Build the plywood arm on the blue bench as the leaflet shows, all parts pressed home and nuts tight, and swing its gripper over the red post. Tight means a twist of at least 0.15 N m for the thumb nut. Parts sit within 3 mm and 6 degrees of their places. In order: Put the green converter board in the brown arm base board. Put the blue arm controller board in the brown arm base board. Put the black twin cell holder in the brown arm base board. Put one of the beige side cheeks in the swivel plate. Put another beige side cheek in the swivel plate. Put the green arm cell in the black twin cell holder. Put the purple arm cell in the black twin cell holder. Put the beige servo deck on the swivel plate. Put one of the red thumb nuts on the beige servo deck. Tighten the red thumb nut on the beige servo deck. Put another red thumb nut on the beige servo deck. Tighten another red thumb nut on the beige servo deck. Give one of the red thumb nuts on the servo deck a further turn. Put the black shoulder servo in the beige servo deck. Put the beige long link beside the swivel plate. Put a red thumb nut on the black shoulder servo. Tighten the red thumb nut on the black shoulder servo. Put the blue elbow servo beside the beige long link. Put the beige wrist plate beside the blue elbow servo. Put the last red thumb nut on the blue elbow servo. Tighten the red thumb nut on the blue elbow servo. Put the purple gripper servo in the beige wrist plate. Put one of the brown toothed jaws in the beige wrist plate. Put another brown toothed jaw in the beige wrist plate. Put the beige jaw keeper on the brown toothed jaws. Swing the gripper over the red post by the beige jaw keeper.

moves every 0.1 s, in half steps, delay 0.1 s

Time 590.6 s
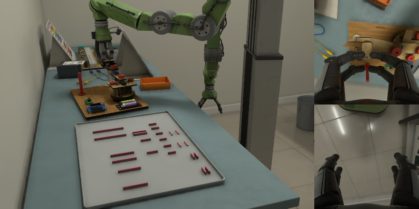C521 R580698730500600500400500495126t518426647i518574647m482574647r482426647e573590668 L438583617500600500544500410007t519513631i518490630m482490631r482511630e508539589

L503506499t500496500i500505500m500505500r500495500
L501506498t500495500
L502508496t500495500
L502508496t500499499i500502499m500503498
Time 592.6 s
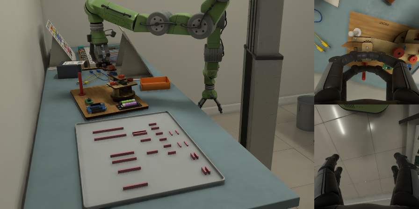C521 R580698730500600500400500495126t518426647i518574647m482574647r482426647e573590668 L433585613500600500557500418000t519507630i518496630m482495631r482506631e504539588

L473506466500472500500
L476506465500470500500
L477506463499470502500e483496484
L477506463499472502500e487494485
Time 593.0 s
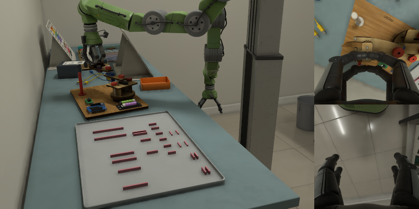C521 R580698730500600500400500495126t518426647i518574647m482574647r482426647e573590668 L427585608501600500572499431000t519507630i518496630m482495631r482506631e499538586

L480506462500472500500
L483506464500472500500
L486506463499474502500
L487506466499476502500
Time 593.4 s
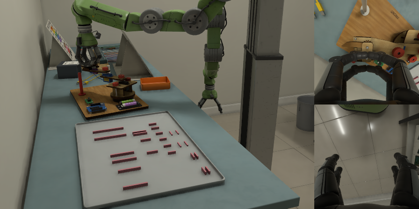C521 R580698730500600500400500495126t518426647i518574647m482574647r482426647e573590668 L423585600501600500585500447000t519507630i518496630m482495631r482506631e496536583

L490506469498478499500
L493506473498482499500
L495506476500484500500
L498506484
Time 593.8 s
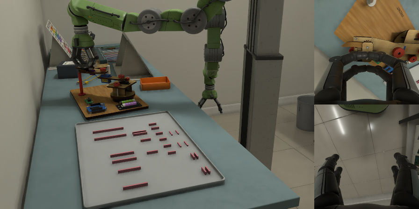C521 R580698730500600500400500495126t518426647i518574647m482574647r482426647e573590668 L420585594500600500592500461000t519507630i518496630m482495631r482506631e494536580

hold
hold
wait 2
L502502496
L502496496
